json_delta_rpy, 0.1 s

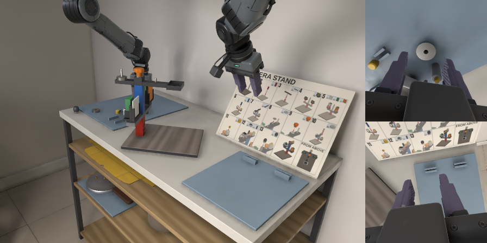R 350 -311 277, 53 0 -85, 0 -100 0, 43. L 405 304 66, 0 0 -100, 69 -72 0, 58. Base. Camera -359 -756 511, 65 65 -39, 72 -69 4

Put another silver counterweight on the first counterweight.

{"left": {"position": {"x": 0.4, "y": 0.5, "z": -8.3}}}
